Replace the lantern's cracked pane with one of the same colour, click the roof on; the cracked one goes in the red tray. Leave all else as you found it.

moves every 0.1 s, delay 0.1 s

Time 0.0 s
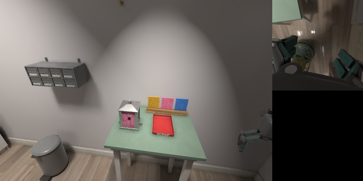C526 R606591316500600501585501447112e643492209

hold
B505500500
B519500500
B533500500
B539500500
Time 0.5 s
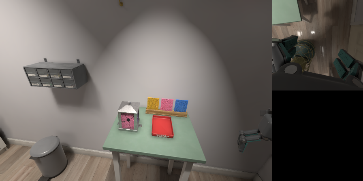C526 R606591316500600501585501447112e643492208

B535500500
B523500500
hold
R498498498
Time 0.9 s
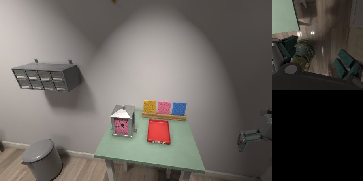C526 R605592316499600500585501447112e643492208

hold
hold
hold
hold
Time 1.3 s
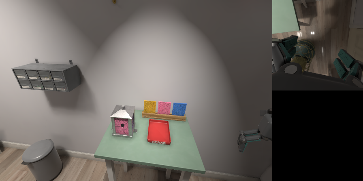C526 R606591316500600501585501447112e643492209

hold
hold
hold
R491499506500496500500
R480499513500492500492
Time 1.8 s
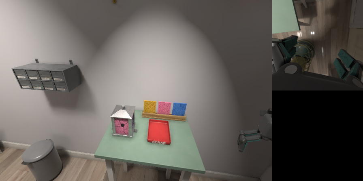C526 R606591316500600501585501447112e643492209

R468498521500486500500e491495531
R459497527500482500489e489496539
R454498530500480500500e486497545
R453498531500480500495e485498545
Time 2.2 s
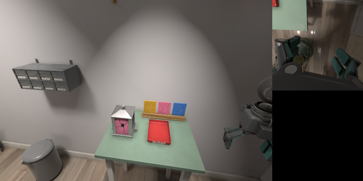C526 R596591322500600501592501461101e640490222

R453497531500480500500e484499545
R453497531500479501495e482501545
R452498532501479501500e481503544
R452498532501479501494e480505544
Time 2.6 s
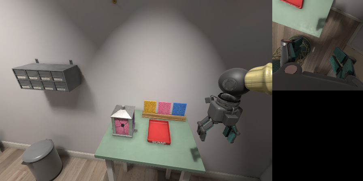C526 R573589337500600500600500494088e632489242

R453497531501480500500e479506543
R453497531500480500495e478507543
R454498531500480501500e477509542
R453498531501479501495e475510541
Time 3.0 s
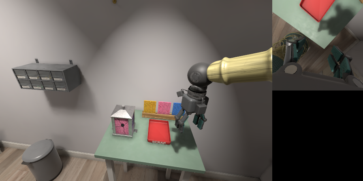C526 R553588350500600500597500525076e622491261

R453497531501479500500e473511540
R453497531501479500495e472513540
R453498531500480501500e471514538
R454498531500480501495e469515537
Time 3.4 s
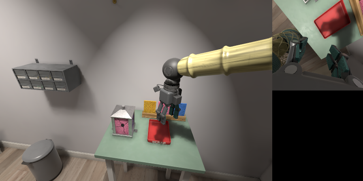C526 R535587362500600500586500550068e610496279

R453498531501480500500e467516536
R452498531501480500497e465517534
R453498531501483500500e462516532
R454498531500486500496e460516530
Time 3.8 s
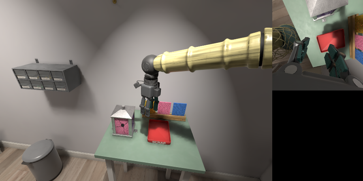C526 R515586375500600500567500574058e596503295

R453499531501486500500e458517529
R454501530501484500493e458520527
R456503529501480501500e459523525
R460505526500477501497e462524523
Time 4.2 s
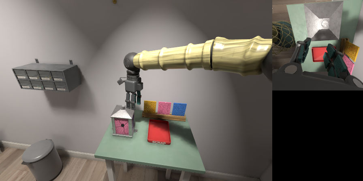C526 R492586390500600499545500589045e577511308

R474506517501480500500e475519516
R488505509501485500500
R498502502501491500500
R500501500
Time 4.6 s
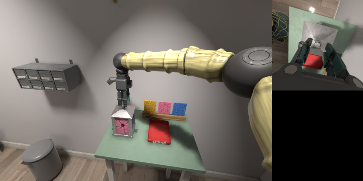C526 R480588398500600499518501598042e566519315

hold
R500500500
R501500500500500500497
R499506498500501500500
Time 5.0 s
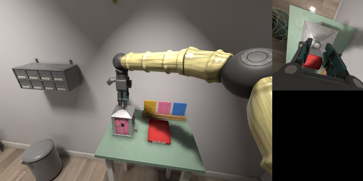C526 R480588398500600500515500599042e566519315

R497512496500501500486
R498515497
R500513499
R500508500
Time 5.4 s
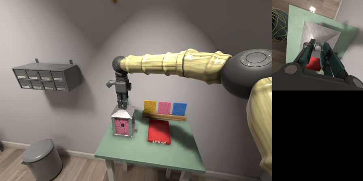C526 R479592397500600500515500599027e566520316

hold
hold
R500499499500500500473
hold
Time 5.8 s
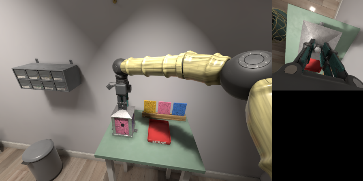C526 R479594397500600500515500599026e566521316

hold
hold
hold
hold
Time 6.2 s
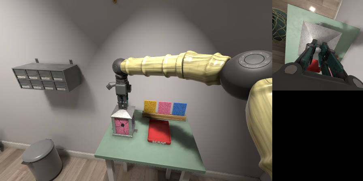C526 R479594397500600500515500599015e566521316

R501487499
R502474498500500500500e502491495
R506467489e510485491
R510473479e518481486
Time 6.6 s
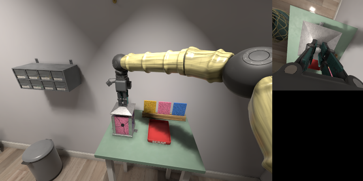C526 R479589397500600500515500599015e566519315

R515483467e528479482
R518494456e535481480
R521502452e538483478
R521506452e536486478
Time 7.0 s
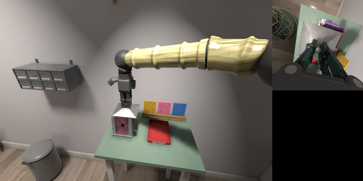C526 R486582381500600501515499599015e577510308

R519513455e533491481
R516522460e527496486
R511536473e518505496
R506547486e509514506
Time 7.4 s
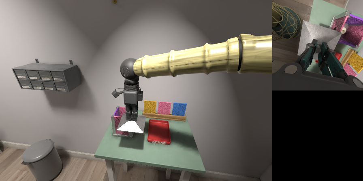C526 R494590363500600501515499599015e591506299

R502552495e502518512
R500552499e498520515
R500550500e497520515
R500548500e496518513
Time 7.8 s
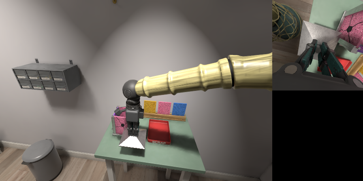C526 R495612361500600500516500599015e593513304

R500540499e496516511
R500528499e498512508
R500517500e499508505
R500513500
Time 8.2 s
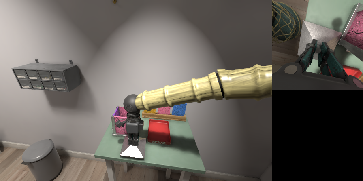C526 R495628361500600500516500599015e591520309

R500507500
hold
hold
R499500500500500500513
hold
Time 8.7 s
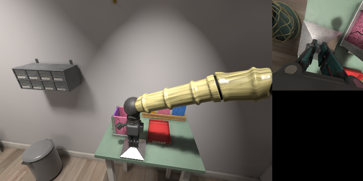C526 R495630361500600500516500599015e591521310

hold
hold
hold
hold
R500489500
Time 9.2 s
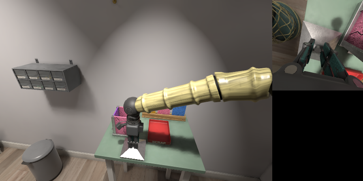C526 R495630361500600500516500599028e591521310

R500477500
R499464502e504486490
R497457504e503485490
R493453510e498485492
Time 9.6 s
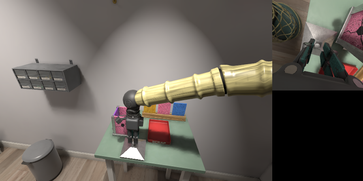C526 R494618362500600500516500599028e591517307

R489454515e491487496
R484459522e483492501
R479465528e476496506
R475472533e470501511
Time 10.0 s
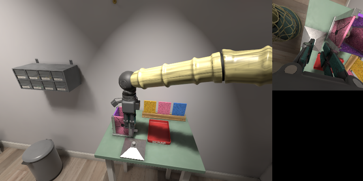C526 R490602368500600500515500599028e588512305

R474481535e467506514
R476500531e469513516
R482518525501500500494e476517516
R490528515e487516512
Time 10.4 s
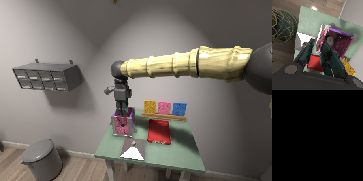C526 R479595383500600499515501599028e575515311

R496530505501500500493e496513508
R500525500
R500517500
R500509499
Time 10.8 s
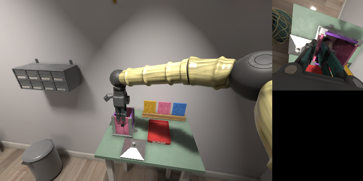C526 R477606385500600500515500599018e571521315

hold
hold
R500500500500500500482
hold
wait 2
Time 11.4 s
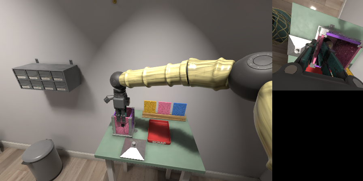C526 R477608385500600500515500599018e571521315

hold
hold
hold
hold
hold
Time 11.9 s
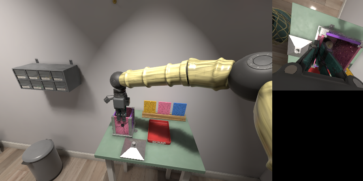C526 R477608385500600500515500599005e571521315

hold
R500492500
R500482500
R500469500e501489494
R500459500e501486492
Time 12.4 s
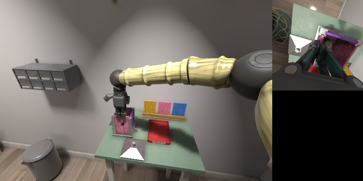C526 R477604385500600500515500599005e571520314

R500453500e500483490
R500452500e499483489
R501452500e497483490
R502453500501500500500e498482489
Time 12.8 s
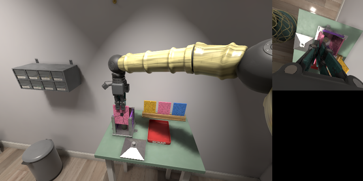C526 R477588385500600500515500599005e571513311

R506459500507500499500e504476483
R514469501514500498500e512472477
R527482501517500497500e524473473
R539495501517500497500e534478472
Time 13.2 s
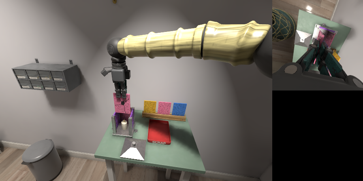C526 R480568385502599511515489598005e573503303

R546508501515500498500e539486475
R548516501513500498500e539491477
R546521500511500498500e535495480
R544523500510500498500e532498482
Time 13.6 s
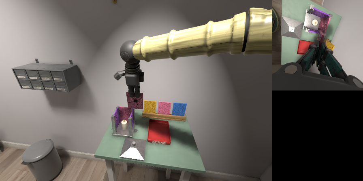C526 R498570386505594534514466593005e588496292

R544527501510500498500e529499483
R542529501511500498500e526499484
R539532500512500498500e522499486
R535536500513500498500e517501490
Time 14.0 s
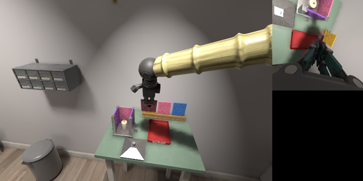C526 R517582386507587548513451586005e601495285

R530540501514501497500e511504496
R525542501514501497500e508510504
R518543501514500498500e508517511
R512542500513500498500e508524517
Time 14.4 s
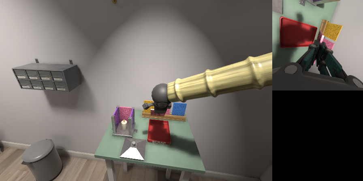C526 R531599387510576565512435575005e607498283

R505533500510500498500e506524517
R501522501507500499500
R499510500
hold
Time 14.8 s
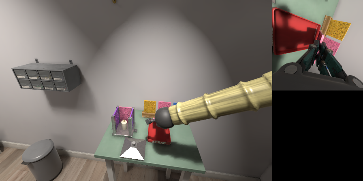C526 R534613387511565575510424564005e610507289

hold
hold
R500509499
R499517498
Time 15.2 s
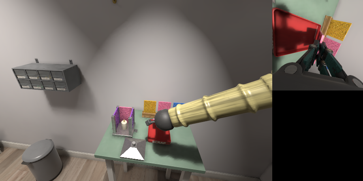C526 R534614387511564576510424564005e610507290

R498519499501501499500
R499515500500501499512
R499508499500500500500
R500502499
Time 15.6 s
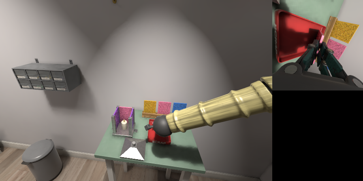C526 R534621386513564575510423564017e609512294

hold
R500501500500500500507
R499506497498500500500
R499512493497500500505
